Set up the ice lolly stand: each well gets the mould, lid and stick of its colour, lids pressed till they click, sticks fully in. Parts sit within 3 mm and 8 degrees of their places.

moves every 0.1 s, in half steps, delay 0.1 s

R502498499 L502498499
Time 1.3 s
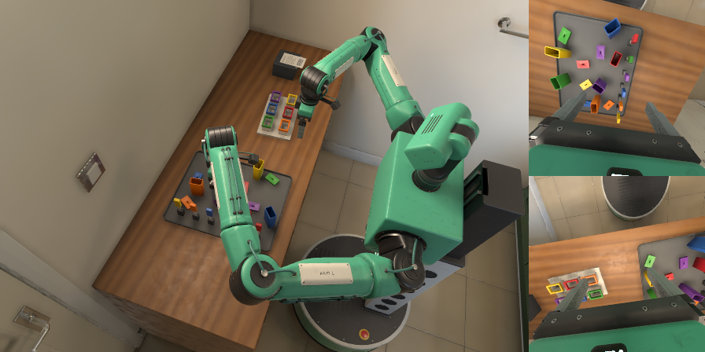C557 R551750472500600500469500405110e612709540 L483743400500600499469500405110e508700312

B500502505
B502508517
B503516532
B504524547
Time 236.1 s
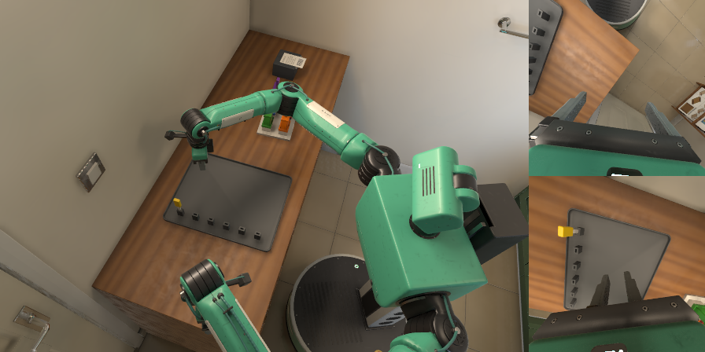C557 R459764431501600500492500600027e536729484 L480743306501600500511500401110e539700236

R438504408499538503500
R440504412499536503500
R447508421501532502500
R457518437501528502500
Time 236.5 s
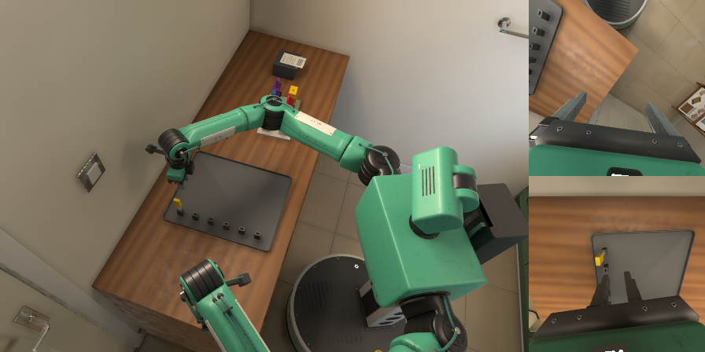C557 R445765412501600500519500598027e521729466 L480743306501600500511500401110e539700236

R472528458501518502500
R488536481501508502500
R497532495
R503518501
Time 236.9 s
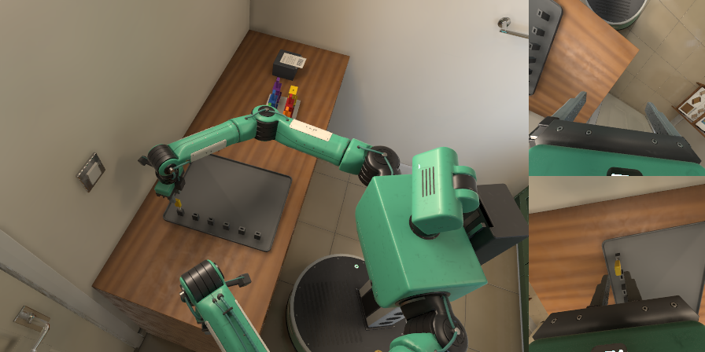C557 R440772405501600500530499595027e515731456 L480743306501600500511500401110e539700236

R503504501
hold
R502498499
hold
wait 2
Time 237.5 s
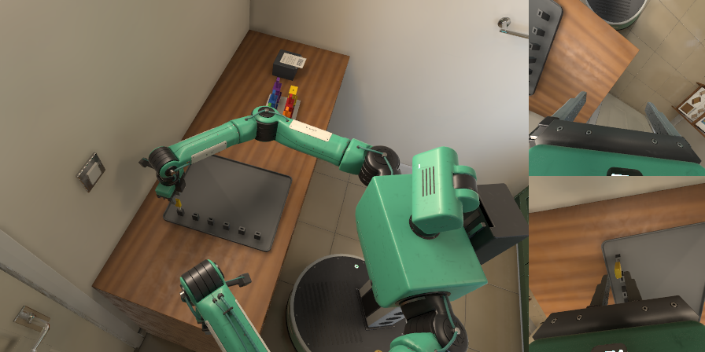C557 R439774405500600500530500595027e516732456 L480743306501600500511500401110e539700236

hold
R503498501
R504498503
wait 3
R504522500498504501500
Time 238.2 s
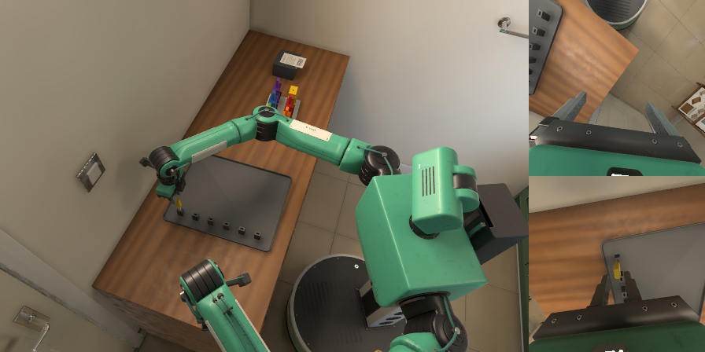C557 R440774405500600500530500595027e516732457 L480743306501600500511500401110e539700236

R505544502498508501500
R504554503500508500500
R502544499
R504528498
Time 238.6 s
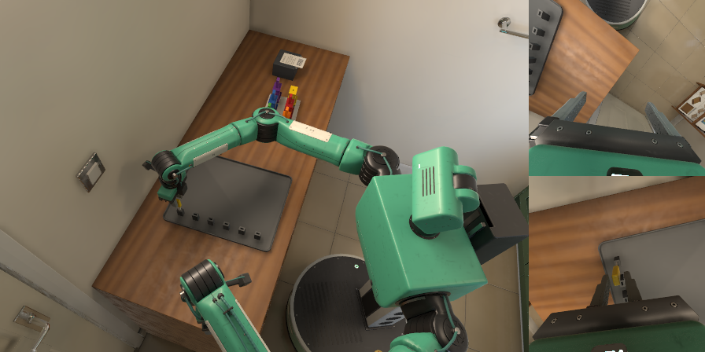C557 R440781406500600500534500594027e517736458 L480743306501600500511500401110e539700236

hold
hold
R502496499500500500473
hold
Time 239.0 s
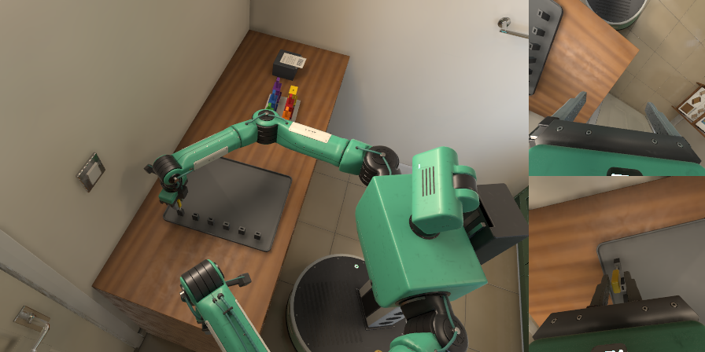C557 R440785405500600500534500594027e517738458 L480743306501600500511500401110e539700236

R502498499
hold
R503496501
R502484499
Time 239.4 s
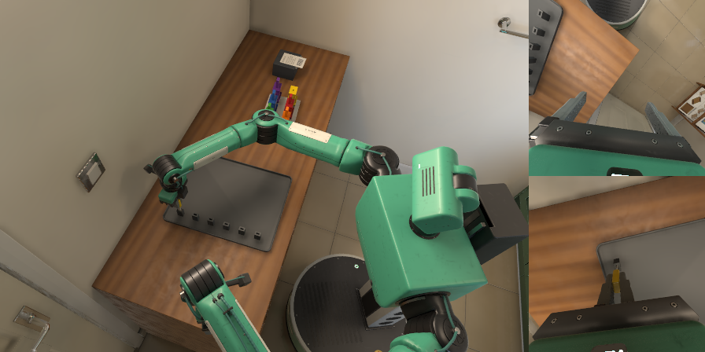C557 R440785405500600500534500594011e517738458 L480743306501600500511500401110e539700236

R502468499
R504450498
R504440498
R504456498
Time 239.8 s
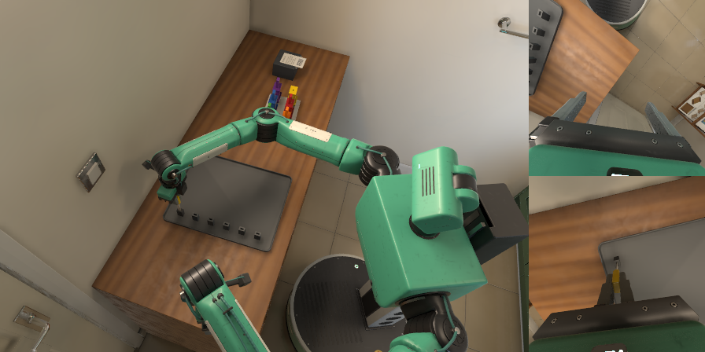C557 R440778405500600500534500594011e516735458 L480743306501600500511500401110e539700236

R502482499
hold
hold
R503474501
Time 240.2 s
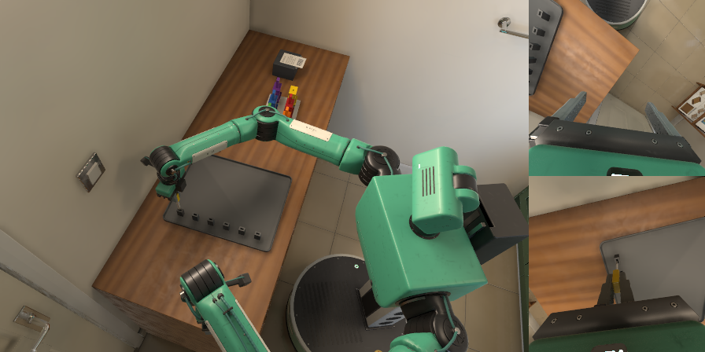C557 R440774405500600500534500594011e516733457 L479743306501600500511500401110e539700236

R503446501
R502416499
R505402502
R516404514503494501500e502450499
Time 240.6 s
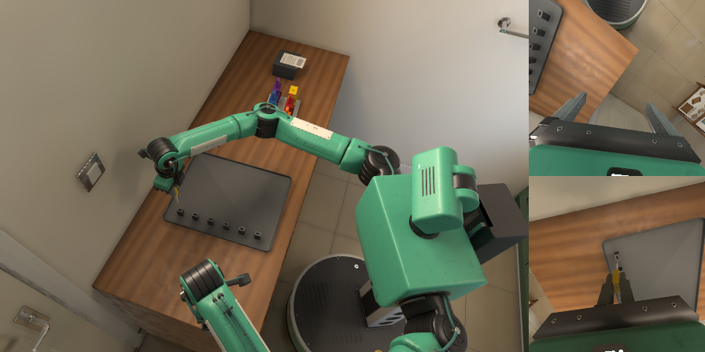C557 R440761405500600500534500594011e516728456 L480743306501600500511500401110e539700236

R532418533505488502500e517440525
R551446557506482504500e540442561
R567470576508474503500e554464580
R574486584508470503500
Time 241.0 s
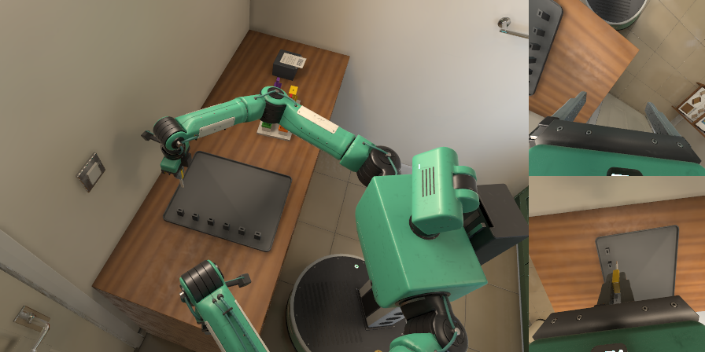C557 R448747414497600504524497597011e520716463 L480743306501600500511500401110e539700236

R575492586509470504500
R574492584509472504500
R575490583509470504500
R576490585507470505500
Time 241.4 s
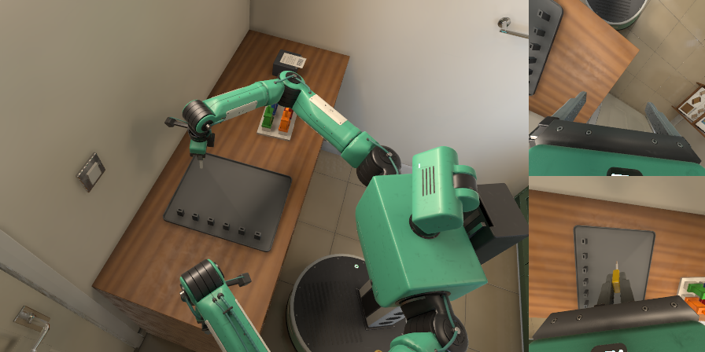C557 R463745432492599509503491600011e535716482 L480743306501600500511500401110e539700236

R575490586507470505500
R571490587507470505500
R570490586505470506500
R570490586503470501500
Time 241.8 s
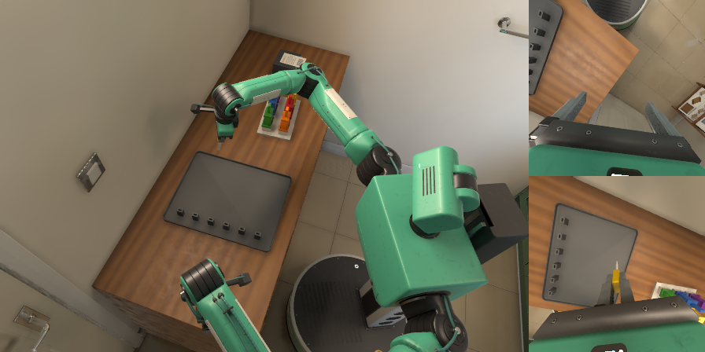C557 R479744451485598512481485597011e553719497 L480743307501600500511500401110e539700236

R568490586501472497500
R567490587497472495500
R567490587497470495500
R565490588497470495500
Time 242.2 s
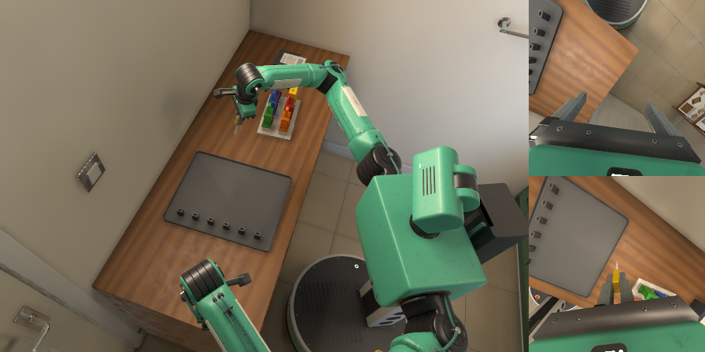C557 R493742470484598508460487591011e574723507 L480743306501600500511500401110e539700236

R565490588499472494500
R566490590499472494500
R565490588499470494500
R566490590499470494500
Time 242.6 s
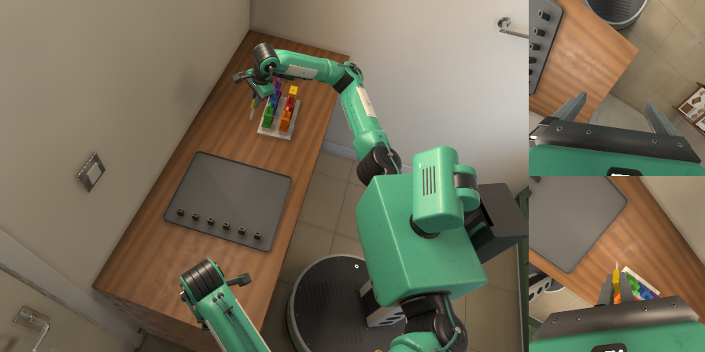C557 R507740489487599503441490580011e591727511 L480743307501600500511500401110e539700236

R564490591499470494500
R564490591501470493500
R566490590502470495500e550502502
R566490590502472495500e554486500 Le497498504
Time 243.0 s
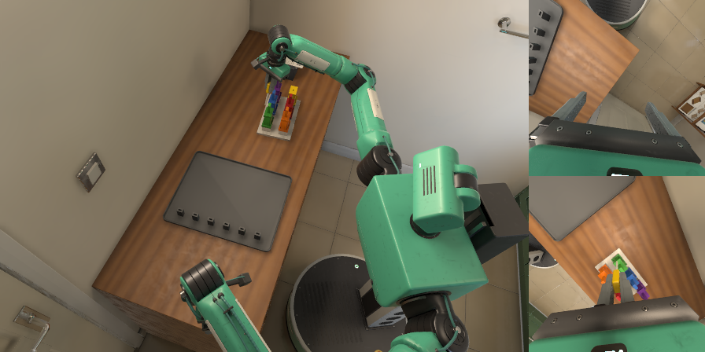C557 R521739508491600500424493565011e605730512 L480743307501600500511500401110e539700236

R566492590502472495500e553476498 Le499500503
R566492590502470495500e546470494
R566490590502470495500e544460494
R566490590502470495500e545450491
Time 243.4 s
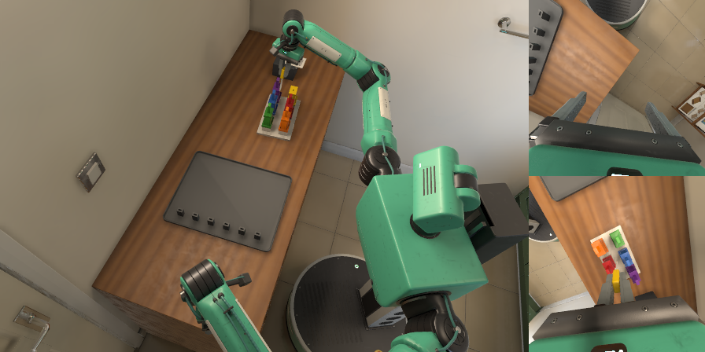C557 R535737528495600499412496547011e617726512 L480743306501600500511500401110e539700236

R564494587502472495500e539444489
R557508577504474496500e534444487
R543526559503478496500e533452486
R527552536502486499500e527456486
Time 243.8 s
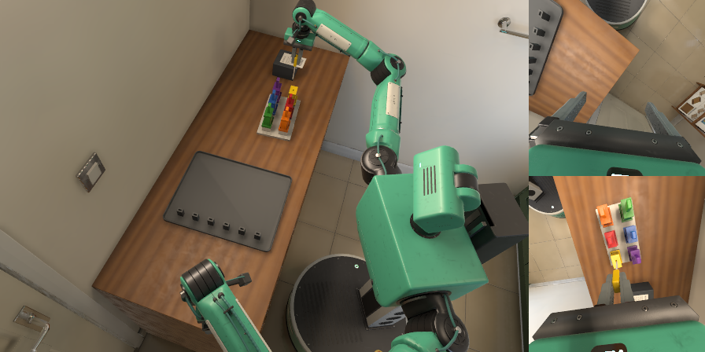C557 R547738546499600500404500528011e626715509 L480743306501600500511500401110e539700236

R515570517e521472489
R509566504e513496495
R504546500
R502526499
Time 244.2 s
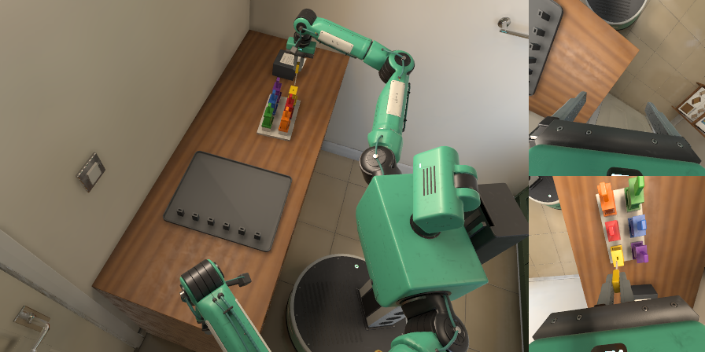C557 R550751550500600500403500524011e631709507 L480743306501600500511500401110e539700236

R501510497
R501500497
hold
hold
hold
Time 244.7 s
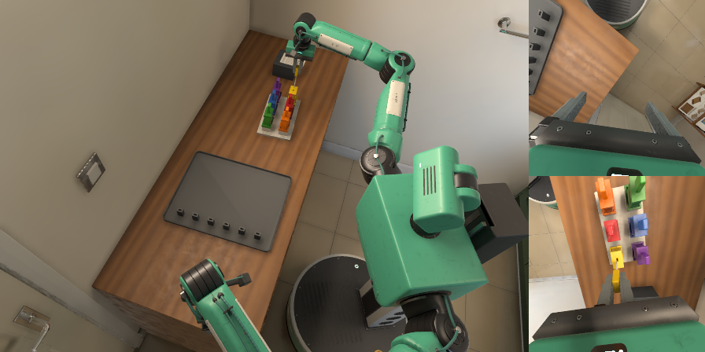C557 R550754550500600500403500524011e632709507 L480743306501600500511500401110e539699236

hold
hold
R500496496
hold
hold
R504498498
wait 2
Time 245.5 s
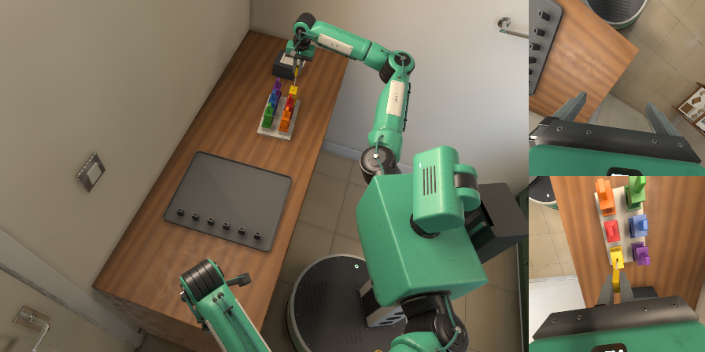C557 R550754550500600500403500524011e632709507 L480743306501600500511500401110e539699236

R501506497
R501516497
R501516497
R502508499498500501500
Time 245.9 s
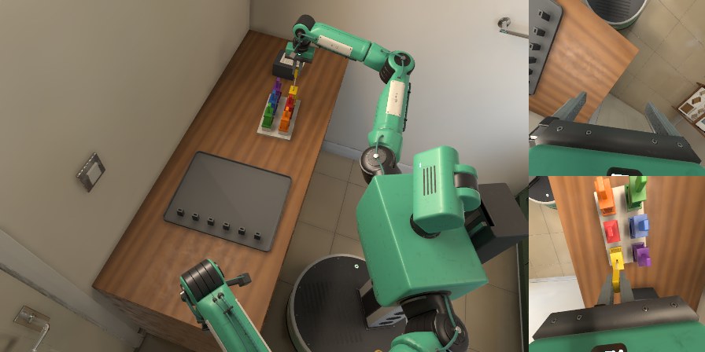C557 R550757549500600500403500524011e632709507 L480743306501600500511500401110e539699236

hold
R504498498500500500500
hold
hold
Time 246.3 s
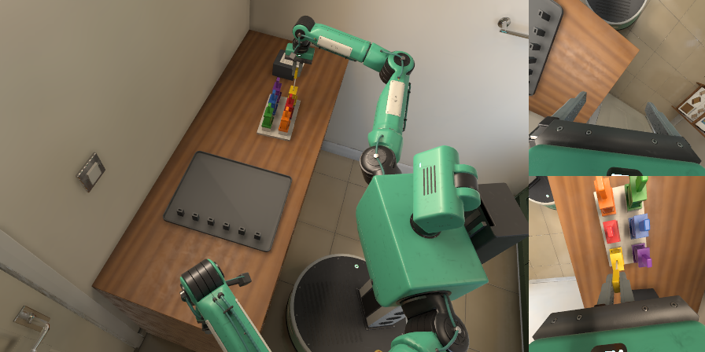C557 R550757549500600499403500524011e632710507 L480743307501600500511500401110e539699236

hold
R502500499
R502504499
R502512499
R504522498
R504538498
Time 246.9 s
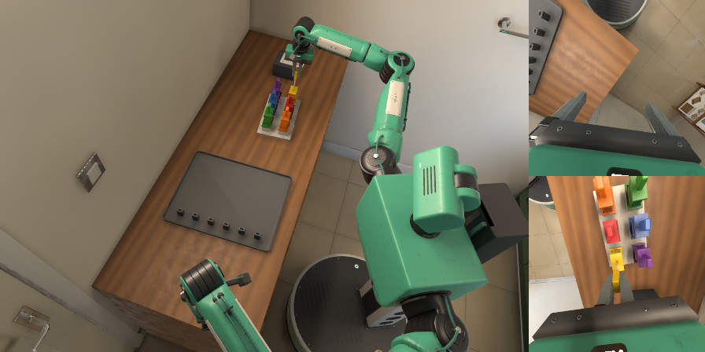C557 R550759550500600499403500524011e632710507 L480743306501600500511500401110e539699236

R502552499
R501556497
R501554497e499516503
R504542498e497514504
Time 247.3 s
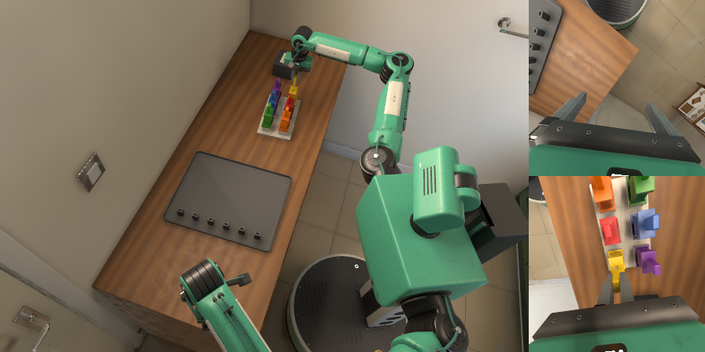C557 R550770550500600499403500524011e632710507 L480743307501600500511500401110e539699236

R504528498
R504512498
R503504496
hold
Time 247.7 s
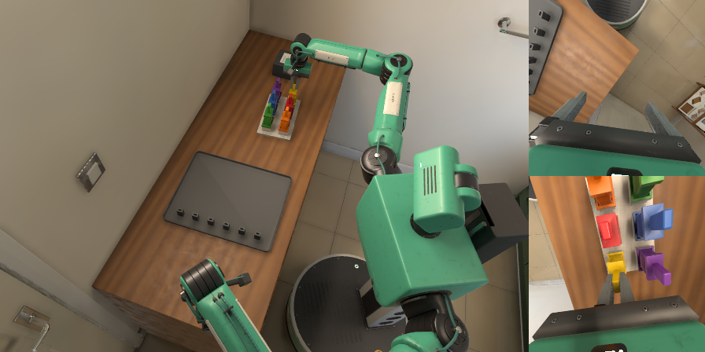C557 R550776550499600500403499524011e632712507 L480743306501600500511500401110e539699236

hold
R501504497497500499513
hold
hold
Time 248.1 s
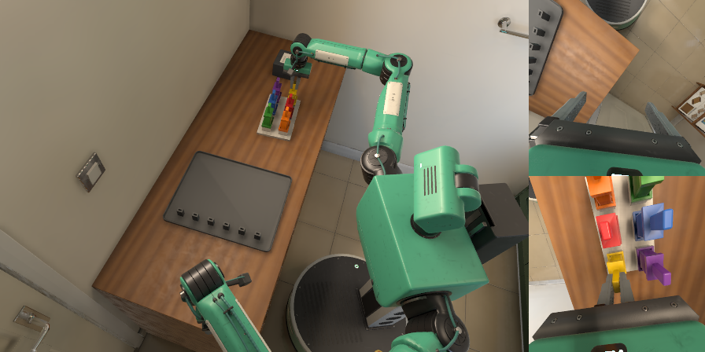C557 R550776550500600500403500524017e632712508 L480743306501600500511500401110e539699236

R504496498
R504482498
R504462498
R502436499
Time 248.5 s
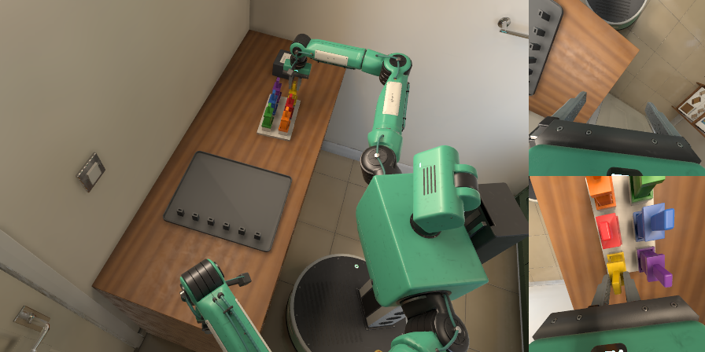C557 R550776550500600499403500524024e632712508 L480743306501600500511500401110e539699236

R502414499
R509408482501500502512
R520418456e522486491
R529434434500500500520e538490486
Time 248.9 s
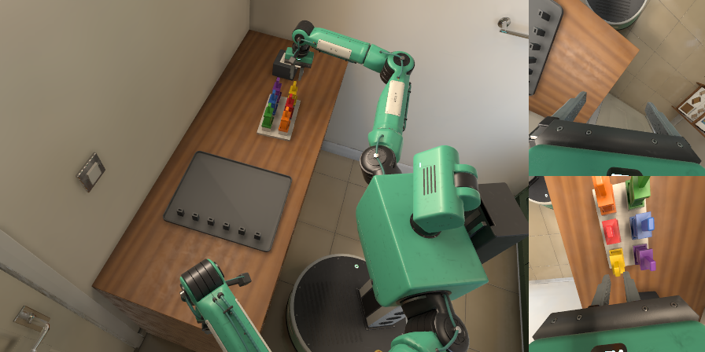C557 R550760549499600499403500524032e633709507 L479743307501600500511500401110e539699236

R534452420e545490482
R534468425500500500508
R527478439
R519486461
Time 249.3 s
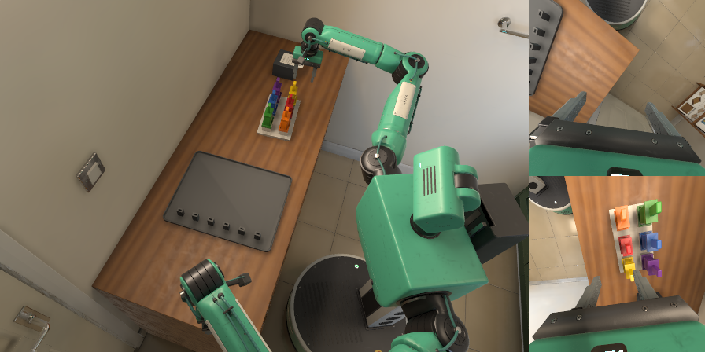C557 R556749534499600500403499524060e643707502 L480743306501600500511500401110e539700236

R509494482
hold
R501498497
hold
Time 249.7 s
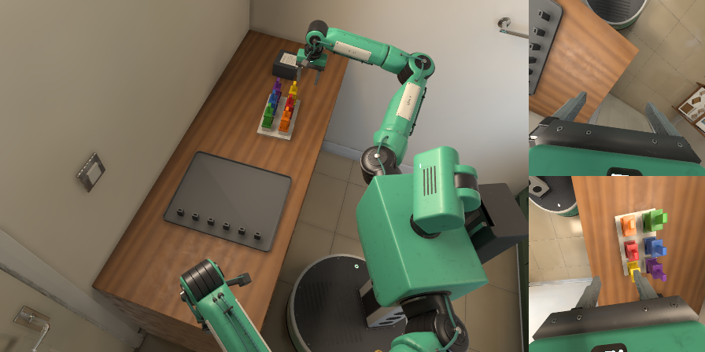C557 R558748529499600500403499524060e646706501 L480743307501600500511500401110e539700236

hold
hold
hold
hold
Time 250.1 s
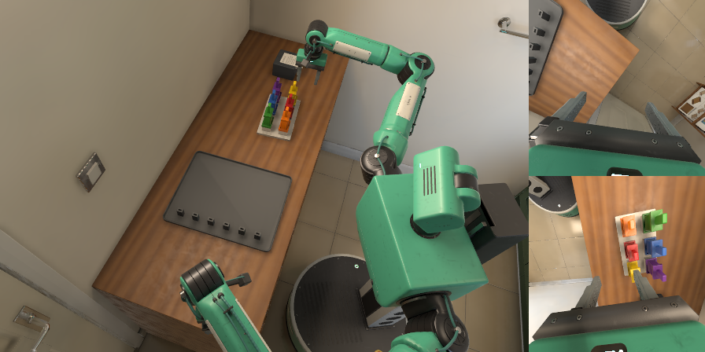C557 R558748529499600499403499524060e646706501 L480743306501600500511500401110e539700236

hold
hold
hold
hold
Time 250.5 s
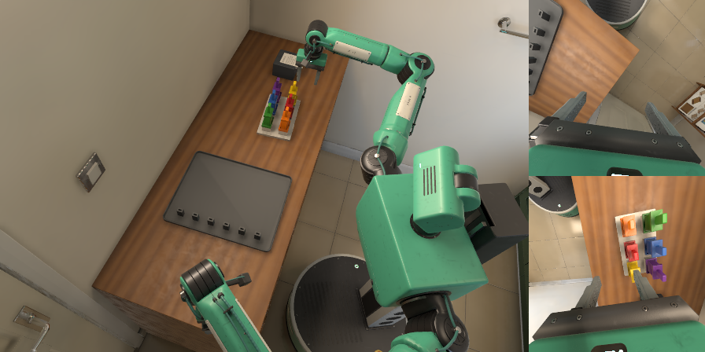C557 R558748529499600499403499524060e646706501 L480743307501600500511500401110e539700236

done
